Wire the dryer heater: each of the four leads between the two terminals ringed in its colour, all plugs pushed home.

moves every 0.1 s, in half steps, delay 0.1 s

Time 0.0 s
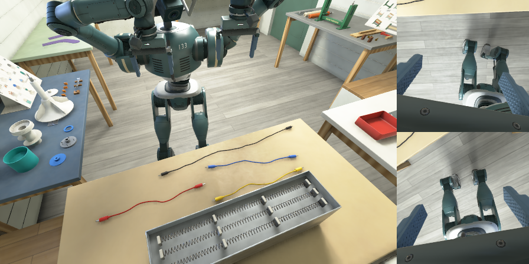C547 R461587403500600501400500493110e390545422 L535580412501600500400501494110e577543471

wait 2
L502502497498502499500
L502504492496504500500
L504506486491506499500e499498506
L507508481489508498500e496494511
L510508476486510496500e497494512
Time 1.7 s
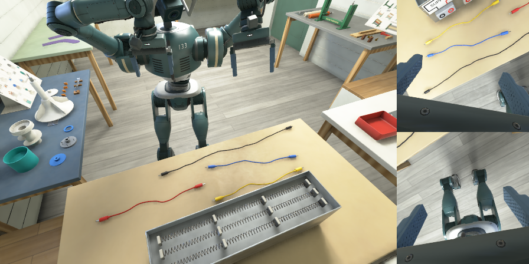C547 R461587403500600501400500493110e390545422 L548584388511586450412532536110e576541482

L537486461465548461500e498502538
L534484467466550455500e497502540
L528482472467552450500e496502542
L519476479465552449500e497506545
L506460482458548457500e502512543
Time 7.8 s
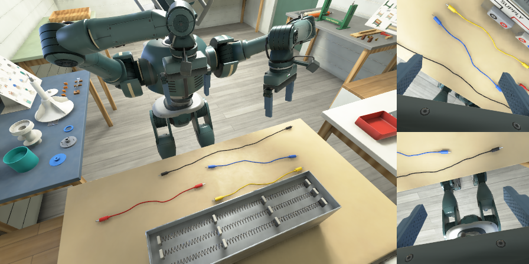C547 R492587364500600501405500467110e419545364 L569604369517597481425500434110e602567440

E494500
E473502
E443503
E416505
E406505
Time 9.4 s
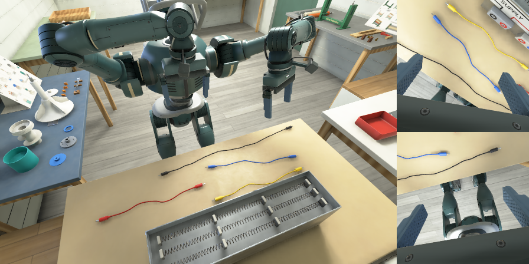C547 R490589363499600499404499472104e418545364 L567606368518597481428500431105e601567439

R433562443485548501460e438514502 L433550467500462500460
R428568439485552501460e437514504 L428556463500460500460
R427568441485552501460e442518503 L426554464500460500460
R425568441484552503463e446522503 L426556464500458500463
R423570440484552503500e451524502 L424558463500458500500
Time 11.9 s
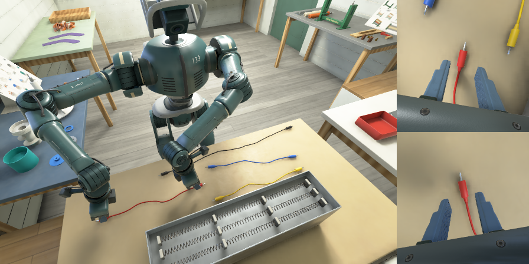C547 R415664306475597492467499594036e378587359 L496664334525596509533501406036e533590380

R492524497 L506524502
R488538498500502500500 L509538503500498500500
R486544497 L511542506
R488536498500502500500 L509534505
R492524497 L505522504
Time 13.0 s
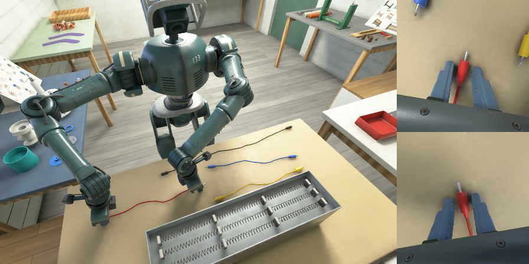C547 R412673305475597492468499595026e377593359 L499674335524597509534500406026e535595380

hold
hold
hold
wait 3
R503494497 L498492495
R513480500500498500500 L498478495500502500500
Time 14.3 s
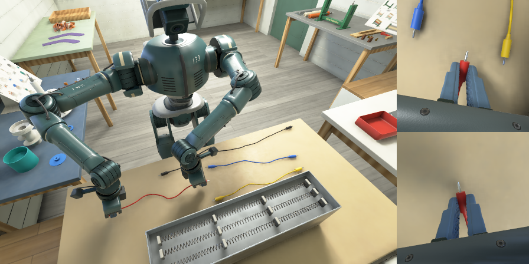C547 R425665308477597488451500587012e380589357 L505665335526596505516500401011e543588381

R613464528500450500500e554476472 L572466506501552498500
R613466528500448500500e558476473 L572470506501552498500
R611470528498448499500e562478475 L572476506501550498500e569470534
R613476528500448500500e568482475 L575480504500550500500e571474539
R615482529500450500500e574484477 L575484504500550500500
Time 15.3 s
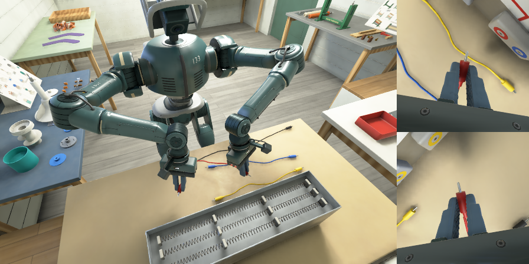C547 R484653322496596474401499513012e415582345 L543655338520596481430500429011e581577400

R613502528498450499500 L573512502501548498500
R595502518500458500500 L564518492501542498500
R571504508500466500500 L548524483500534500500
R542506500500478500500 L529524478502524501500
R521504494500488500500 L514518477501514498500
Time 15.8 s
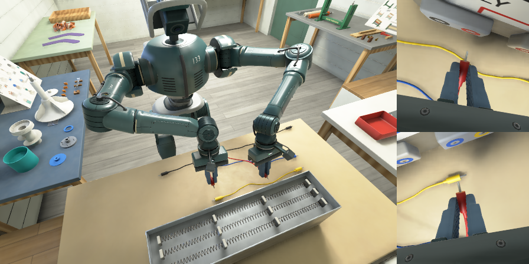C547 R511653328506596474404499473012e434584344 L561659337510596475408500461011e593582411

L503510484
Le497498497
hold
R500502500
hold
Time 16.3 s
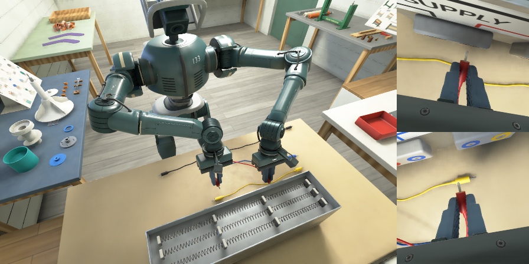C547 R514654327508596475405499467012e436585345 L563662334510596475406501467011e592583409

hold
hold
L501500498501500503500
L502502494
L503502491
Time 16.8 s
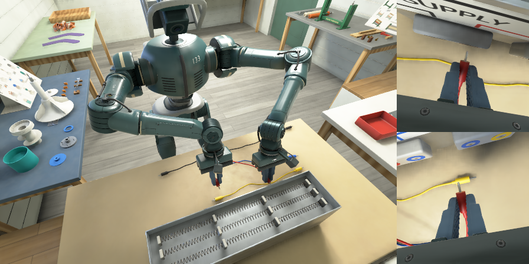C547 R514654327508596475405499468012e436585345 L563662334509596475406500467011e592584409

L501502490
L501500490
L504500489
L504498489
L505500487
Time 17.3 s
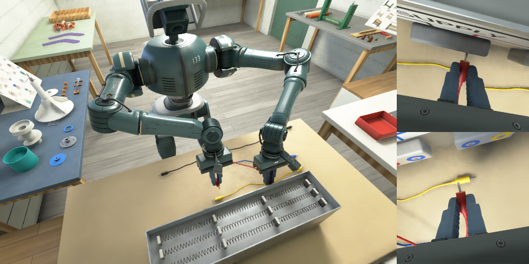C547 R514654327508596474405499468012e436585345 L563662331509597476406500467011e591584408

L505500487
L505500485
L505500485
L506500483
L507500479
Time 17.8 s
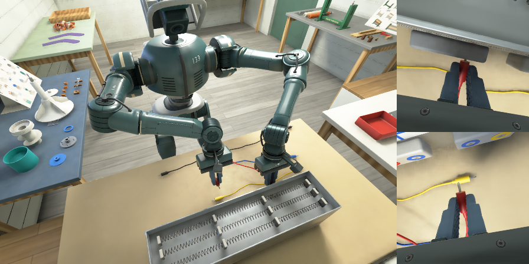C547 R514654327508596474405499468012e436585345 L564662330508597477406500467011e590585407

L508502477
L508502477
hold
hold
hold
L503500491
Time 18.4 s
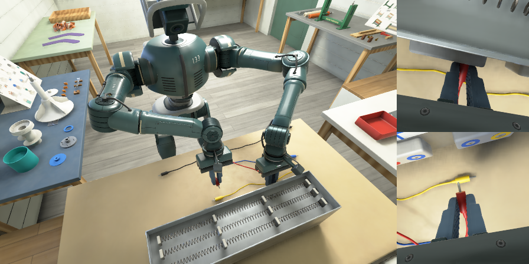C547 R514654327508596474405499468012e436585345 L564662329508597477406501467011e589586406

L501500498
L499500502
L499500504
hold
hold
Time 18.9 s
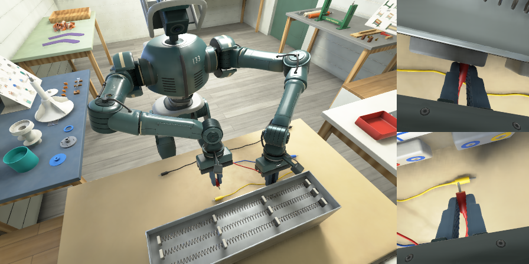C547 R514654327508596475405499468012e436585345 L564662329509597475406500467011e590585407

L499500504500500500511
hold
hold
hold
R504500501 L500498500500500500508
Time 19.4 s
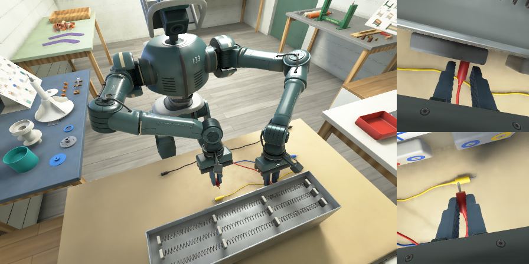C547 R514654327508596475405499468012e436585345 L564662329509596475406500467022e591585407

R524500504 L499486504
R552502507 L501474509
R586506515 L523466525e519474532
R607510515 L551466543
R597520506500498500500 L578474556
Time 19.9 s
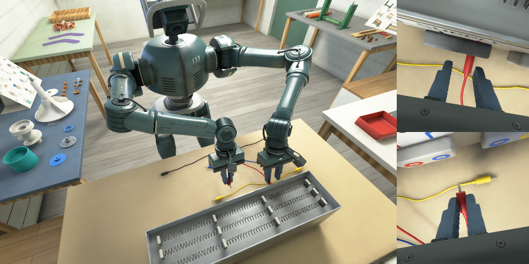C547 R527655329508596475405499468012e446587347 L567657333509596475405500467030e592582410

R573530491 L590488558
R544532481 L578494550
R525526481 L557496537
R509514486 L530498519
L511500506
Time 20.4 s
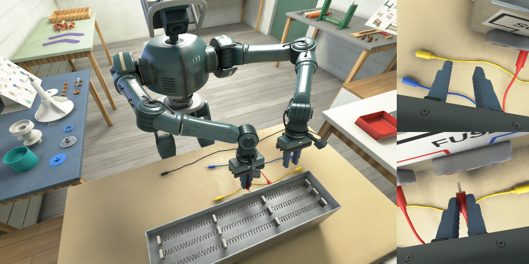C547 R541661326508597475406499467012e464595353 L586653345508596475405500467030e603582428

hold
hold
hold
R501498496
R503498491500502500500
R506500489
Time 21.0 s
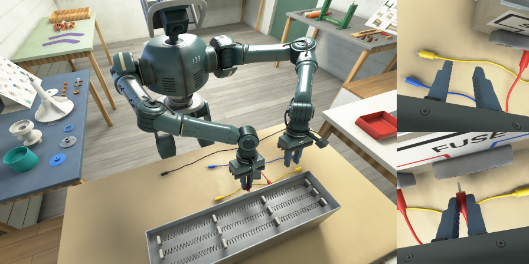C547 R541661325508596475406499467012e464595354 L586653345509596475406500467030e603582429

R505500491
R503500491
R504500489
R504500489
R504500489
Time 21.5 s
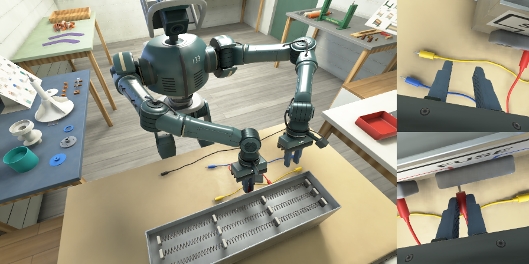C547 R542661323508597475405499468012e466596355 L586653345509596475406500467030e603582428

R505500487 L500500500
R505500487
R505500485
R506500483498500499500
R506500481
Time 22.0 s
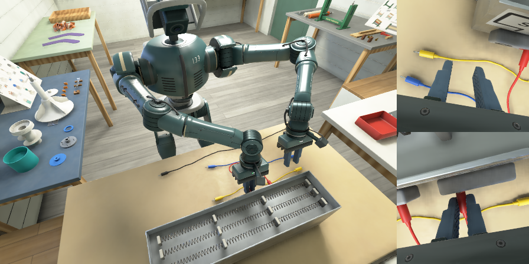C547 R543661321507597476405499468012e468597356 L586653345509596475406500467030e603582429

R506500481
hold
hold
hold
R503500491
R501500498
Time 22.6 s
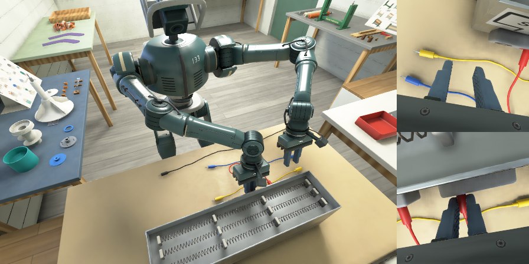C547 R543661321507597476405498467012e470598357 L586653346509596475406500467030e603582429

R499500502
R499500504
R499500504
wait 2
R500500500500500500500
hold
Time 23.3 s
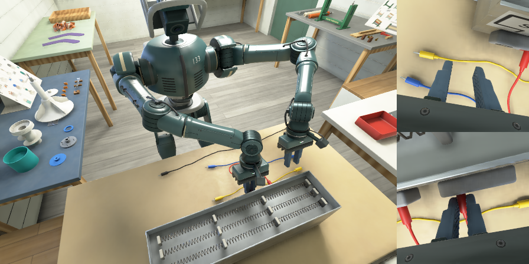C547 R543661321508596475405499467012e468597356 L586653345509597475406500467030e603582428

hold
hold
R499500502500500500510
hold
hold
hold
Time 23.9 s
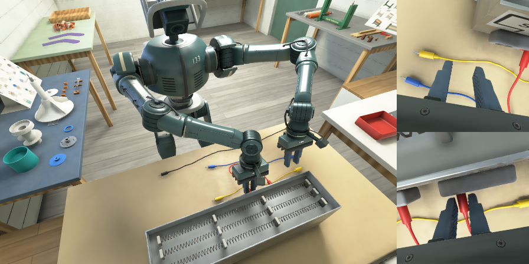C547 R543661321508596475405499467021e468597356 L586653345509596475406500467030e603582429

R499494502500500500508 L502500501500498500506
R497482508 L505500504500488500500
R492470512500506500506 L513500506500476500500
R482468511502518501500 L518500508502464501500
R472474507502532501500 L522500510502456501500
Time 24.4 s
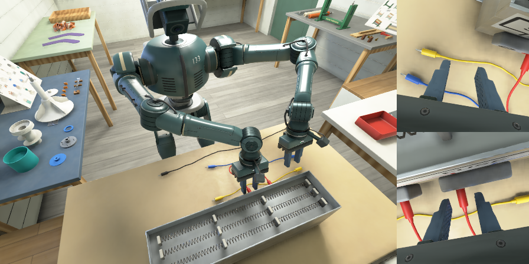C547 R542658322508596474405499469036e466594355 L587653346511596476409500459036e603582429

R465484503500544500500 L525500508500454500500
R461494503500550500500 L525500508500452500500
R459498503500554500500 L524500510500452500500
R461498502503554499500 L522500510500452500500
R463500502503554499500 L520502509500452500500e494492492
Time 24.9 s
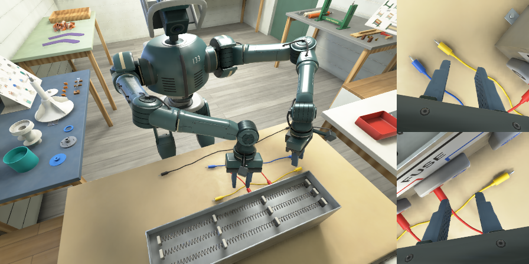C547 R533654324498596474400499507036e462590353 L593653348519597483433500426036e603582428

R463500502500554500500 L518504508500452500500
R468502502500554500500 L514504507500454500500
R470502500501554498500 L513506506502454501500
R470506500499552497500 L511510504502452501500
R473510499496552494500 L510514501501452498500
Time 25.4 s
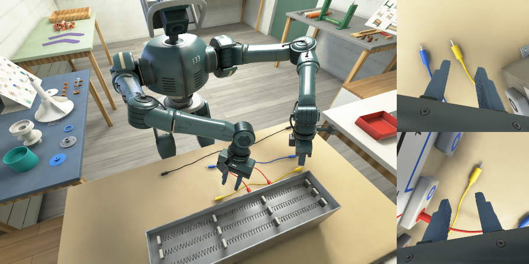C547 R525654324487597478415500553036e460589351 L598654350524597493470500405036e601581425

R480514497494552494500 L503518499501454498500
R487518495494552494500 L500522500500454500500
R489522496494554494500 L499524497500452500500
R489526496496550494500 L500528500500456500500e486510472
R489530494497540497500 L502530501500466500500e489510477
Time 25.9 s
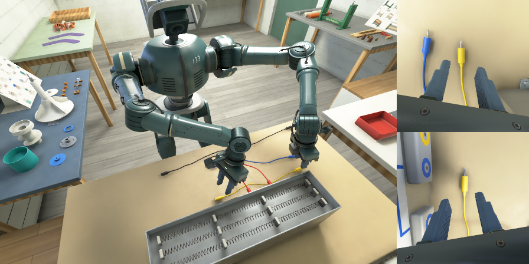C547 R519658323482596481450508586036e458591350 L599659351526597504513501401036e598583418

R493530496499526497500 L506528502500478500500
R498516499500512500500 L504516501500488500500
R498504499
L499500502
hold
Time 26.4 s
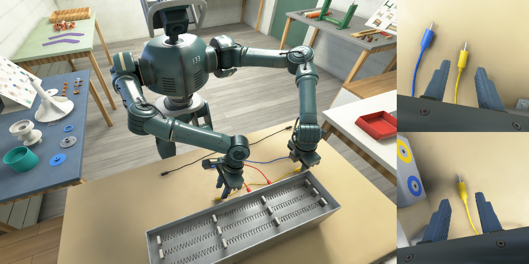C547 R518663323479596483469509595036e459594351 L600664351525596509532501405036e597585415

R500504500500500500490 L502504501500502500489
R499514497501498498500 L504514501500500500500
R496526494 L508526503
R492538491500498500500 L509538503500498500500
R492540491500498500500 L510540501
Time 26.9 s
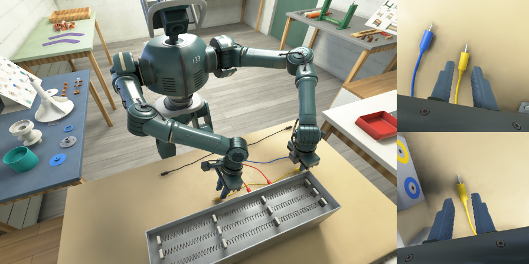C547 R517666322480597484468509594026e458596350 L600667351525596510532501405025e597587415

R494532494 L508532503500498500500
R497518497 L506518502
R499512497 L504512501
R498508499 L502508501
hold
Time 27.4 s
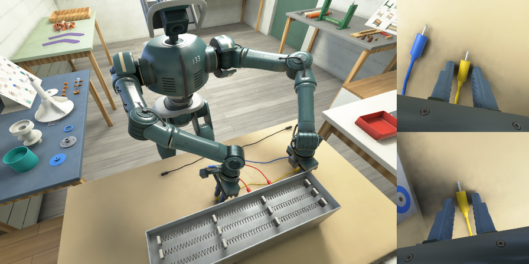C547 R516673321480597483467509594026e458600350 L602674352524596510533501406025e597590414

hold
hold
R498506499500500500475 L502506501500500500475
hold
hold
hold
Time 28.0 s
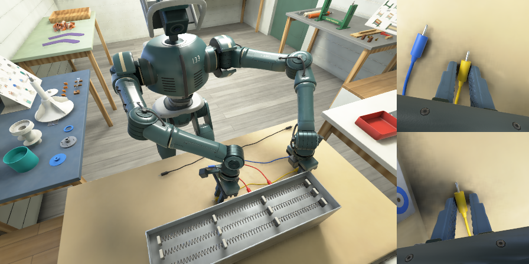C547 R516673321481597484467509594015e457600350 L602674352525597509533501406015e597590415

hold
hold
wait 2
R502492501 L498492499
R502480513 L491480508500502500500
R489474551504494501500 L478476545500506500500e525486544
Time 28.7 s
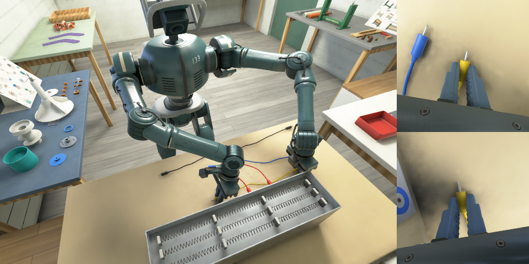C547 R516673321480597483467509594012e457599350 L602674352525596509533501406012e597590415

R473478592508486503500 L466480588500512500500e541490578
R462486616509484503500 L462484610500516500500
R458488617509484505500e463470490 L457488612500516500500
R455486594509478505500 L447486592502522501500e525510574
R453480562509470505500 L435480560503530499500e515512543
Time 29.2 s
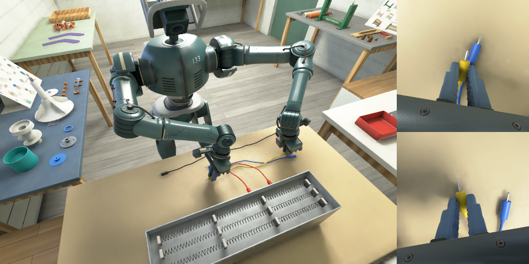C547 R509668343480597486457504590013e449592347 L594669373526596506522500403013e606587434

R456470510506460502500 L420470504501540498500e494494485
R459462465502452501500 L410462454500548500500
R460460438500448500500 L404458429502552501500
R461462434499448502500 L403460425502552501500
R461468436499448502500 L404466427500552500500
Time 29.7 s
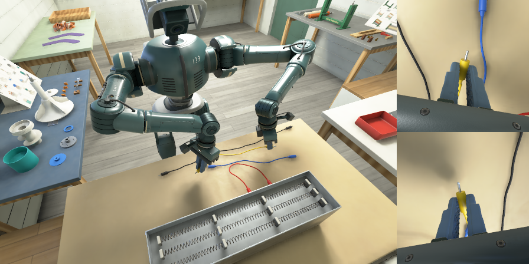C547 R498660343484597483427501569012e435586344 L573660371527596496485500401012e604585429

R463476435499446502500 L403472426499554502500e452478424
R463484436500446500500 L406480428499554502500e448482429
R464492439498446499500 L411486432500554500500
R464500439498444499500 L413492434500554500500
R464506439497444501500 L413496432497556501500
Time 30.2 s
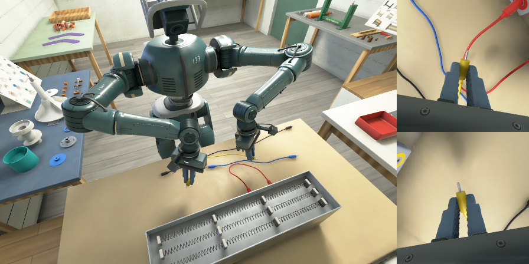C547 R488654327494597477404500527012e419584344 L548654353522596485441501420012e591580409

R464510439499444502500 L411500432497556501500
R467514442499446502500 L416500435500554500500
R476518445500454500500 L430502444500546500500
R487524447500462500500 L449504453500538500500
R499524460499476502500 L471506467499526502500
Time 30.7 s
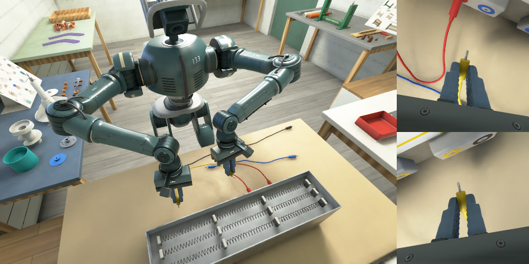C547 R479657312505597477402500479012e407588345 L526653336512597477410501456012e576583395

R505520472499486502500 L488504481499514502500
R506512487 L498502493
hold
hold
hold
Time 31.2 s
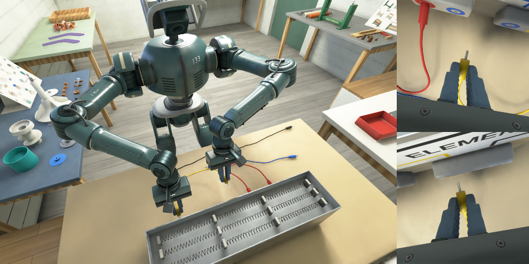C547 R480661305507597478405500467012e408591345 L522654331508597475405500468012e573585392

R501500498
R503498492
R503498491
R504500489
R503502491499498502500
R504500489
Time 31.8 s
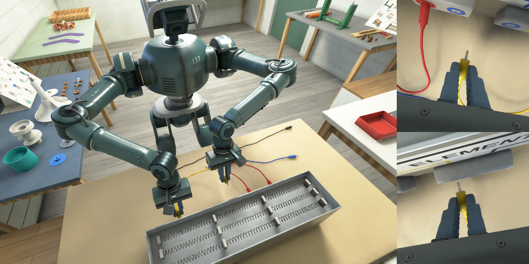C547 R480661303507597478405500468012e409591344 L522654331508597475405500468012e573585392

R504500489
R504498489
R504498489
R505498487
R505498485
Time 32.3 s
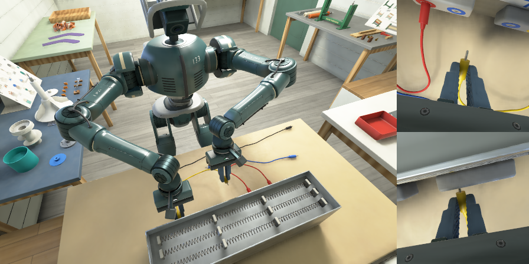C547 R481661301506597479406499467012e411592344 L522654331508597475405500468012e573585392

R504498482
R505500480
R506500477
R507500475
hold
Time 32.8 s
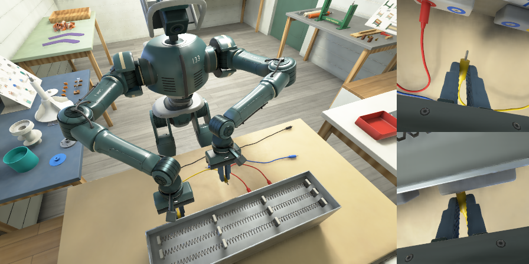C547 R481661300506598480406499467012e413592344 L522654332509596475405500468012e573585393

hold
R503500491
R501500498
R499500502
R499500504
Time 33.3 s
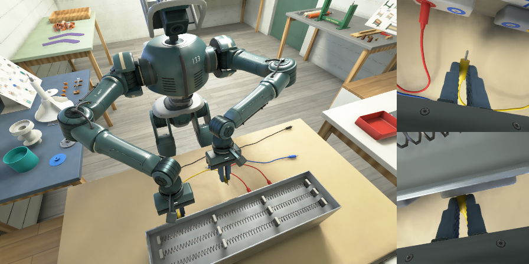C547 R482661300506598479406499467012e413592344 L522654331508597475405500468012e573585392

hold
hold
R499500504500500500511
hold
hold
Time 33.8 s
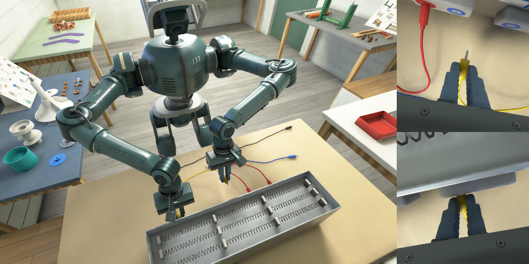C547 R482661300507597478406499467014e412592344 L522654331508597475405500468012e573585392

hold
R500498500500500500508 L497500497
R499486502 L477502486
R494474506e492478504 L454504474501500498500
R467466503 L424508457e421506460
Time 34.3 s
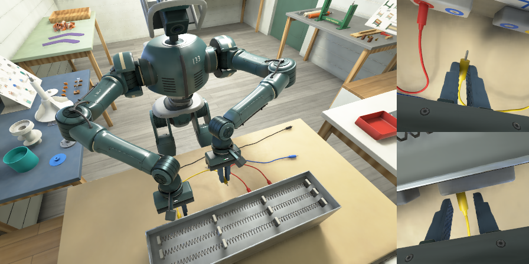C547 R481660300507597478406499467031e412591344 L521654330508597475405500468012e572585391

R437464499 L407510445
R409474494 L421520441
R397486492 L447530444
R410494490 L477530456
R434494494 L493524470
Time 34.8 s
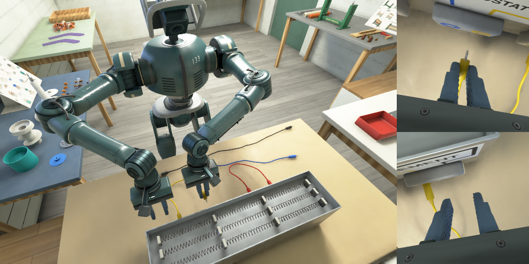C547 R464653300507597478406499467031e396587349 L502659317510597476405501467012e549590382

R465496497 L501514485
hold
R500502500
hold
hold
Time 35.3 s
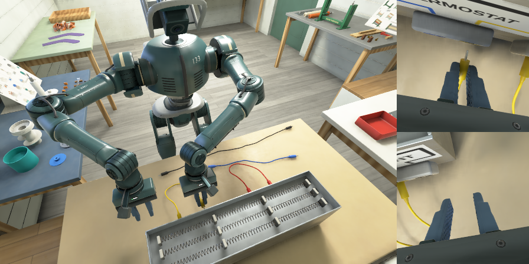C547 R455652299507597478406499467031e390588352 L501662313509597475405501468012e545594381

R500500500
L501500496
L503500492
L503500491
L503500491
L503500491
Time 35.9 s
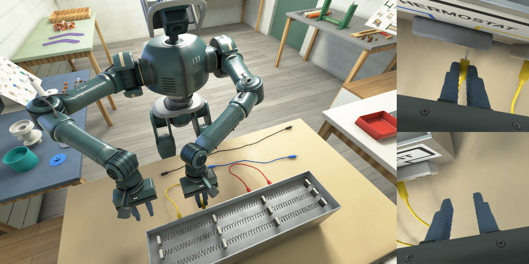C547 R455652299507597478406499467031e390588352 L502662312509597476405501468012e545594381

L501500490
L504500489
L504498489
L506498487
L507498486
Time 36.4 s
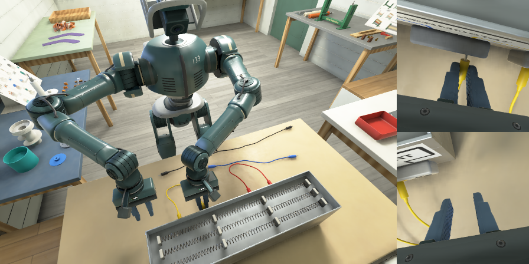C547 R455652299507597478406499467031e390588352 L502662310509597476405501468012e543595380

L509498480
L510500478
L511500474
L512500470
L513500468
